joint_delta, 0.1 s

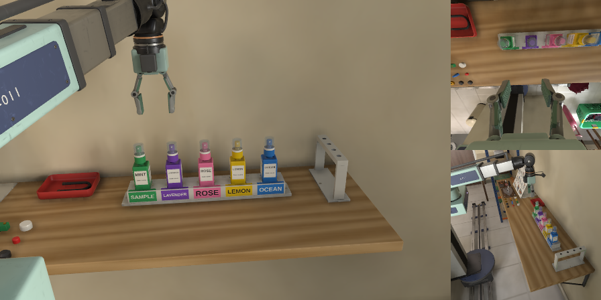R joints 19 100 85 85 0 -101 -19, 634 -207 279, 0 0 -100, 0 -100 0, 59. Torso joints 702. Camera -198 -315 530, 91 -5 -40, -7 -100 -3

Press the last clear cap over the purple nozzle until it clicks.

done
